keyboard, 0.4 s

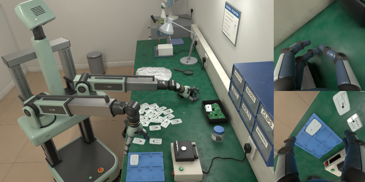R -76 885 839, 0 100 0, 74 0 68, 126, tips 0 -75 146, 12 74 147, -12 74 147. L 367 970 1363, 79 58 17, -23 55 -80, 7, tips 0 7 145, 12 -31 147, -12 -5 144. Camera 1738, -5 54 84, 100 9 0

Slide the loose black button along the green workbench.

L> a9 s5
